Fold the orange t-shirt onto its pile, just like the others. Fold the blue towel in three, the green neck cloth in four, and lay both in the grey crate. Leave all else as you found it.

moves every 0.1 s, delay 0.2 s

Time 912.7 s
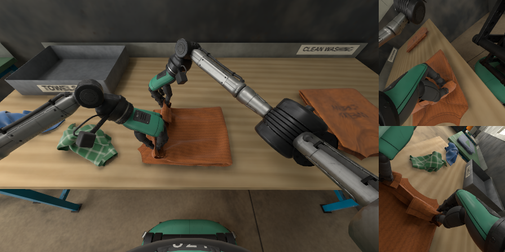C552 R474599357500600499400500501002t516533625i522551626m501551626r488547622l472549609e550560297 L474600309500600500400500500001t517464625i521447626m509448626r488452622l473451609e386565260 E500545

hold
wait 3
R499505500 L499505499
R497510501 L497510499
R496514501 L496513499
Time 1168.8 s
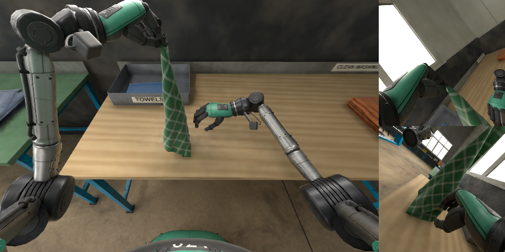C548 R515612353451587503413451505032t515523625i521570625m504571625r488571622l472573609e580588274 L483532351551571549450571450000t515453624i522449626m506451625r487453622l473451609e419584279 E500545

R507495498500502502500 L501477495502507497500
R507496498 L501480495502508497500e506492510
R507496498500501501500 L501483495503509497500
R507495498500501501500 L500487496503509498500
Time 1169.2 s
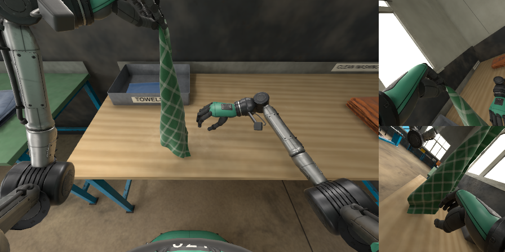C548 R518611352450586504414449507032t515523625i521570625m504571625r488571622l472573609e582589272 L484522349558568545447574457000t514453624i522449626m506451625r487453622l473451609e421580284 E500545

R507496498500502502500 L499491496502509498500
R507496498500502502500 L499494496501510498500
R507495498 L499495496500511498500
R506494498500501502500 L499496496500512498500
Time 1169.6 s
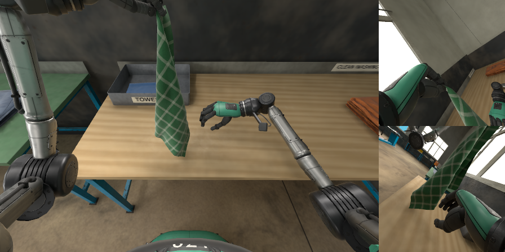C548 R520609352448585505415448509032t515523625i521570625m504571625r488571622l472573609e583589270 L484517347565565539445576466000t514453624i522448626m506451625r487453622l473451609e422578286 E500545

R506495497500502502500 L499496496500512499500
R506495497500502502500 L500497496499513499500
R505495498501502502500 L500496496499513499500
R504495497 L499497497500513499500
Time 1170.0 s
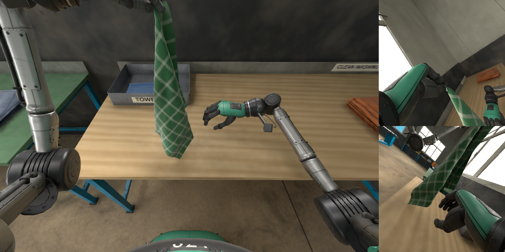C548 R524607350446584507417446511032t515523625i521570625m504571625r488571622l472573609e586590267 L484515345573563526441578478000t514453624i522448626m506451625r487453622l473451609e424575289 E500545

R504495497500501501500 L499497497500513498500
R504494497500502502500 L499496497500512498500
R503494497500502502500 L499497496500512499500
R502495497500502502500 L499497496500513499500
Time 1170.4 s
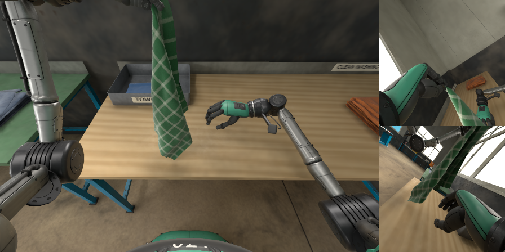C548 R525604349444583509418444512032t515523625i521570625m504571625r488571622l472573609e587590265 L484514343579561510440579489000t514453624i522448626m506451625r487453622l473451609e426572292 E500545

R501495498500502502500 L500497497500513499500
R500495498500502502500 L500498497499513499500
R500495497501502503500 L500498497499513499500e503489507
R500495497501502503500 L500498497500513499500e498488506
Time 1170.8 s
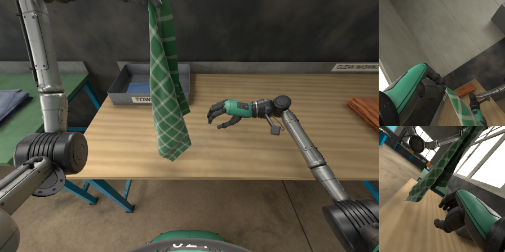C548 R526602349442581510420441515032t515523625i521570625m504571625r488571622l472573609e588591263 L484513341580560497440580499000t514453624i522448626m506451625r487453622l473451609e428569295 E500545

R501495497501502503500 L499497497500512498500
R501495497501502503500 L499498497500512498500
R500495497501502503500 L500499497500512499500e501488506
R500495497500502503500 L500498498500512499500e497486505
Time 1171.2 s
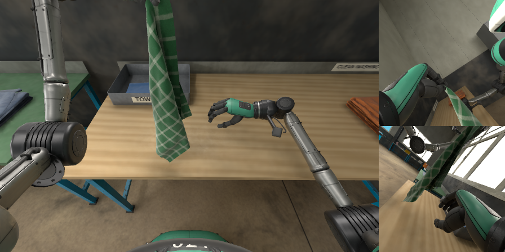C548 R526600347439578513423438516032t515523625i521570625m504571625r488571622l472573609e588592260 L483512339579558481443581510000t514453624i522449626m506451625r487453622l473451609e429564297 E500545

R500495497500502503500 L498498498500512499500
R500495497501502503500 L499499498500512499500e502487505
R500496497501502503500 L500499498499511499500e499487504
R500495497501502503500 L499499498499511499500
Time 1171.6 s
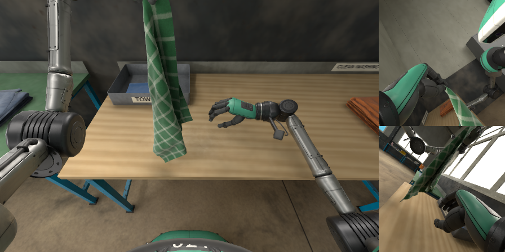C548 R526598346437576516427435518032t515523625i521570625m504571625r488571622l472573609e589593257 L483511338576557467447582520000t514453624i522449626m506451625r487453622l473451609e430559300 E500545

R500495498501501503500 L499499497500511499500e503487504
R500496497500501503500 L499499497500510499500
R500496497500502502500 L499499498500510499500e503488504
R500496498501502502500 L500500499500510499500
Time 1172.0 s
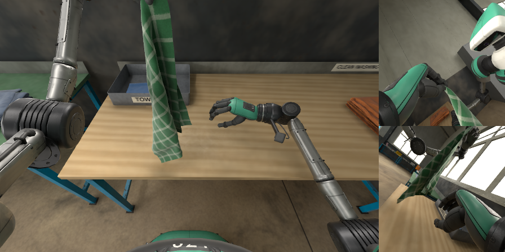C548 R526596345434573519430431519032t515523625i521570625m504571625r488571622l472573609e588595255 L482511336570555454453584528000t514453624i522449626m506451625r487453622l473451609e431553302 E500545

R501496498501501502500 L499499499500509500500
R500496498500501502500 L499499498500508500500e504488503
R500497498500501502500 L499500498500508499500
R500497498501501502500 L499499498501508499500e497484502
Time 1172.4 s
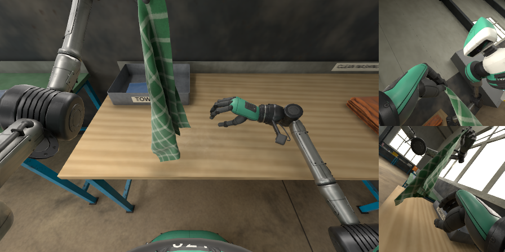C548 R526594344432570521433429520032t515523625i521570625m504571625r488571622l472573609e588595252 L482511335562554444459584535000t514453624i522449626m506451625r487453622l473451609e433547304 E500545

R500497498501501502500 L500500498500508499500e488480501
R500497498500501502500 L498499498500506500500e484479499
R500497498500501502500 L497500498500504500500e485481498
L497500499500502499500e490488498
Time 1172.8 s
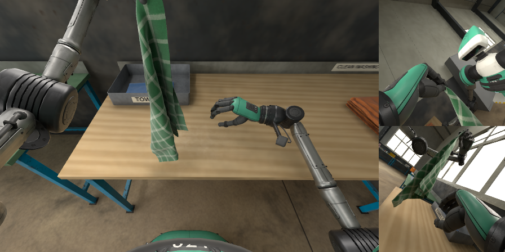C548 R526593344430568523435427521032t515523625i521570625m504571625r488571622l472573609e588596251 L481511334557553437464585539000t514453624i522449626m506451625r487453622l473451609e431541304 E500545

hold
hold
hold
hold
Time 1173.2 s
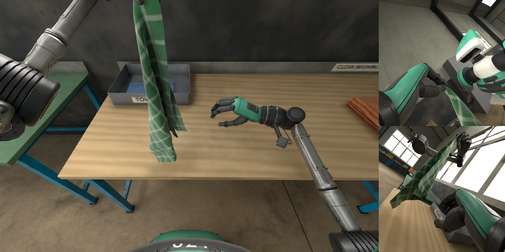C548 R526592343429567523437426521032t515523625i521570625m504571625r488571622l472573609e587597250 L480511334555553435466585540000t514453624i522449626m506451625r487453622l473451609e427536304 E500545

hold
hold
hold
hold
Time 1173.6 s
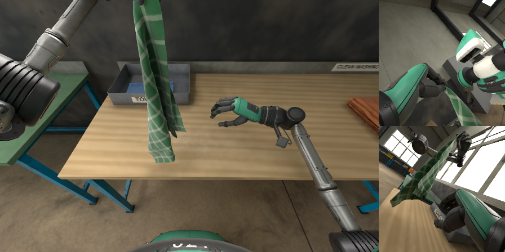C548 R526592343429567523437426521032t515523625i521570625m504571625r488571622l472573609e587597250 L480511334555553435466585540000t514453624i522449626m506451625r487453622l473451609e427536304 E500545

hold
hold
hold
hold
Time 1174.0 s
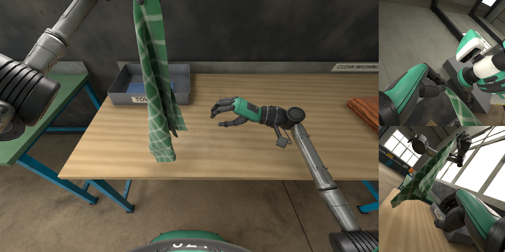C548 R526592343429567523437426521032t515523625i521570625m504571625r488571622l472573609e587597250 L480511334555553435466585540000t514453624i522449626m506451625r487453622l473451609e427536304 E500545

hold
hold
hold
hold
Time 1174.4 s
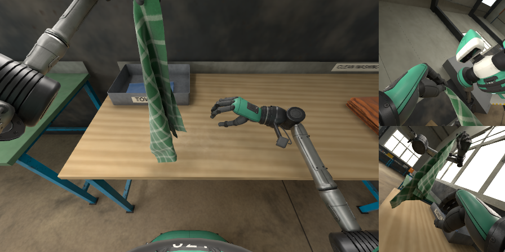C548 R526592343429567523437426521032t515523625i521570625m504571625r488571622l472573609e587597250 L480511334555553435466585540000t514453624i522449626m506451625r487453622l473451609e427536304 E500545

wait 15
R498499498498502501500t500498500i500502500m500502500r500502500l500502500
R496498496495504503500
R495498495493505505500r500501500
R495497495493506505500
R494497495492507505500
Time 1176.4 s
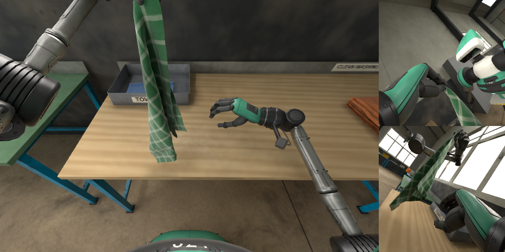C548 R525592342428566522440425527035t515522625i521572625m504572625r488573622l472574609e587597249 L480511334555553435466585540000t514453624i522449626m506451625r487453622l473451609e427536304 E500545

R494497494491507506500e502502487
R493497493490507507500
R493497493490508507500
R492496493490508507500
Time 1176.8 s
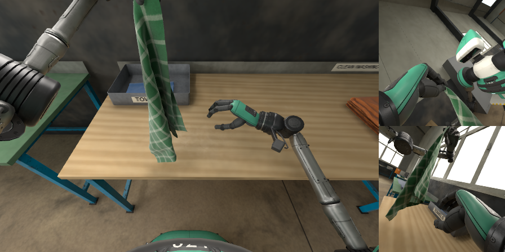C548 R522590340425562521450425543036t515521625i521572625m504573625r488573622l472574609e587598243 L480511334555553435466585540000t514453624i522449626m506451625r487453622l473451609e427536304 E500545

R492496492489508507500
R492497492489509508500
R492497492488509508500
R491496492488509508500
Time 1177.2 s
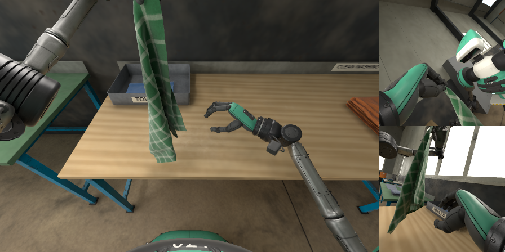C548 R519589337421557521464429560036t515521625i521572625m504573625r488573622l472574609e587599237 L480511334555553435466585540000t514453624i522449626m506451625r487453622l473451609e427536304 E500545

R491496492488509508500
R492496491488509508500
R491496491488509508500
R491496491488509508500
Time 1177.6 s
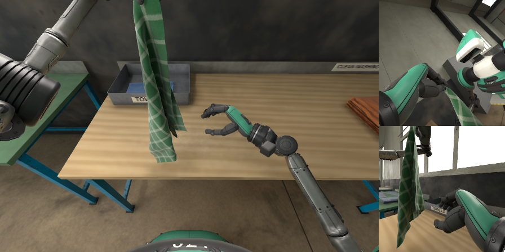C548 R515587333417551522484440578036t515521625i521572625m504573625r488573622l472574609e586600228 L480511334555553435466585540000t514453624i522449626m506451625r487453622l473451609e427536304 E500545

R491496492488509508500
R491496492489509508500
R491496492489509508500
R492496492489508507500
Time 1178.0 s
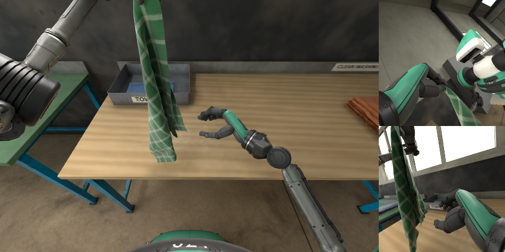C548 R511585330414545525500452588036t515521625i521572625m504573625r488573622l472574609e581601223 L480511334555553435466585540000t514453624i522449626m506451625r487453622l473451609e427536304 E500545

R492496493490507506500e474503486
R493497493490507506500e482500488
R493497493490507506500e485499489
R494497494491507506500e486499490
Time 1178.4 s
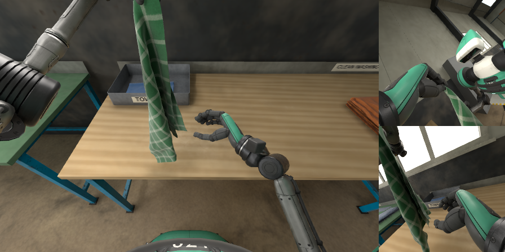C548 R508584327413540528515467593036t515521625i521572625m504573625r488573622l472574609e568604215 L480511334555553435466585540000t514453624i522449626m506451625r487453622l473451609e427536304 E500545

R494497494493506505500e487500492
R495498495494505504500e488500493
R495497496494504504500e488499494
hold
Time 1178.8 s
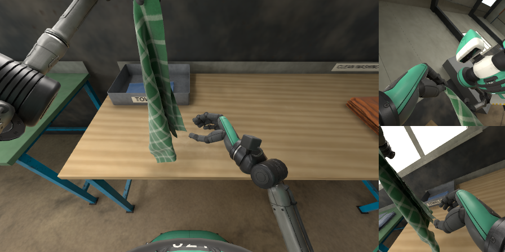C548 R505583324413537532527481594036t515521625i521572625m504573625r488573622l472574609e562603211 L480511334555553435466585540000t514453624i522449626m506451625r487453622l473451609e427536304 E500545

R499499499
R500500500500500500500
R500500500
hold
R498500500
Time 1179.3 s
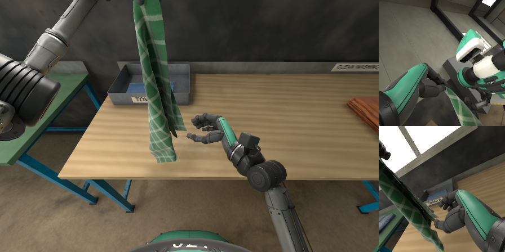C548 R504582324413536533530486594036t515521625i521572625m504573625r488573622l472574609e558603209 L480511334555553435466585540000t514453624i522449626m506451625r487453622l473451609e427536304 E500545

R496501501e502501503
R494502502e504502506
R492502503e503502506
R490502504e501501507
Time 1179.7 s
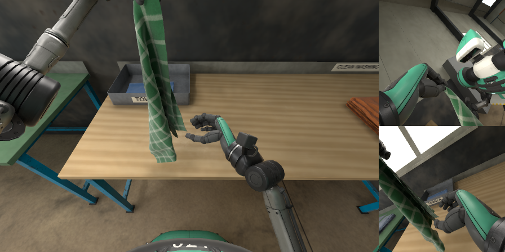C548 R503583324413536533530486594036t515521625i521572625m504573625r488573622l472574609e559603210 L480511334555553435466585540000t514453624i522449626m506451625r487453622l473451609e427536304 E500545

R490503504e500501507
R490503503e500502506
R491503503e500502506
R492502503e501502507
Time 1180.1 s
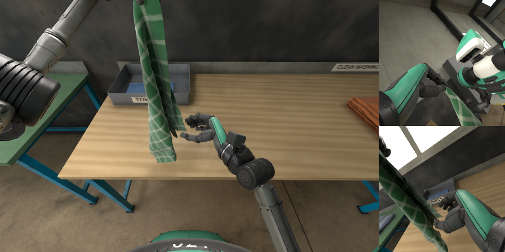C548 R499584326413536533530486594036t515521625i521572625m504573625r488573622l472574609e559604212 L480511334555553435466585540000t514453624i522449626m506451625r487453622l473451609e427536304 E500545

R493502503e502501506
Re502501504
R498500500
hold
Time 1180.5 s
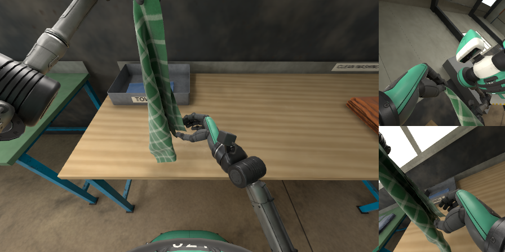C548 R495585327413535533530486594036t515521625i521572625m504573625r488573622l472574609e560605215 L480511334555553435466585540000t514453624i522449626m506451625r487453622l473451609e427536304 E500545

R500499500
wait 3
R501500499
hold
hold
